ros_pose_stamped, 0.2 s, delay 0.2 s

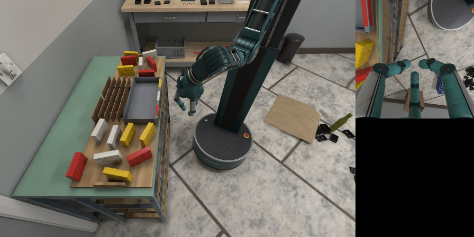R 488 -152 1006, 1 1 -100, -17 98 0, 21, tips 0 -19 153, 16 9 152, -16 9 152. Base. Camera 902 18 1505, -55 -29 -78, -46 89 -1
pose: {position: {x: 0.4882, y: -0.1519, z: 1.0057}, orientation: {x: -0.087, y: 0.996, z: 0.002, w: 0.003}}
gripper: {position: 0.0206}
thumb: {thumb_x: 0.0000, thumb_y: -0.0188, thumb_z: 0.1528}
index: {index_x: 0.0158, index_y: 0.0091, index_z: 0.1520}
middle: {middle_x: -0.0163, middle_y: 0.0094, middle_z: 0.1525}
base: {forward: 0.0000, left: 0.0000, turn_left: 0.000}

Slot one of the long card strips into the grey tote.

pose: {position: {x: 0.4916, y: -0.1500, z: 1.0044}, orientation: {x: -0.087, y: 0.996, z: 0.001, w: 0.001}}
gripper: {position: 0.0211}
thumb: {thumb_x: 0.0000, thumb_y: -0.0189, thumb_z: 0.1528}
index: {index_x: 0.0161, index_y: 0.0094, index_z: 0.1522}
middle: {middle_x: -0.0167, middle_y: 0.0092, middle_z: 0.1526}
base: {forward: -0.0026, left: 0.0000, turn_left: -0.015}
